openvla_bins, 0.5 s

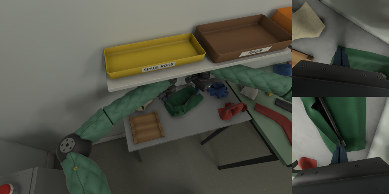R 308 -27 836, 4 61 79, -47 -69 56, 2. L 114 14 852, 2 52 85, 88 -42 24, 2. Base. Camera 748, -3 -52 -85

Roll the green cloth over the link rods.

126 125 131 134 127 129 39 128 128 128 128 128 128 0 128 128 128
